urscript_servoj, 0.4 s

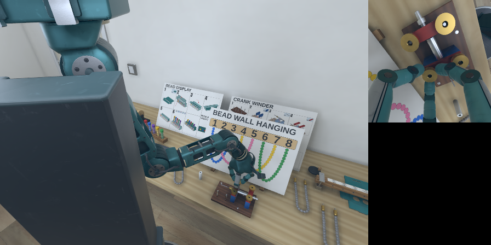R joints 77 11 90 -10 -62 -165, 160 -423 81, 0 0 -100, 1 100 0, 22, tips 0 -19 153, 17 10 153, -17 10 154. Torso joints 840. Base. Camera -343 -175 738, 83 -4 -56, -7 -100 -3
servoj([1.3411, 0.1858, 1.5776, -0.1791, -1.0825, -2.8714])
rq_move(217)
set_thumb([0.000, -0.019, 0.153])
set_index([0.017, 0.010, 0.153])
set_middle([-0.017, 0.010, 0.154])
set_torso([0.840])
set_base([0.000, 0.000, 0.0000])

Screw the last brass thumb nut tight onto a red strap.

servoj([1.2384, 0.2833, 1.4374, -0.6116, -1.3868, -2.0586])
rq_move(246)
set_thumb([0.000, -0.011, 0.149])
set_index([0.006, 0.004, 0.147])
set_middle([-0.005, 0.004, 0.147])
set_base([0.000, 0.000, 0.0001])
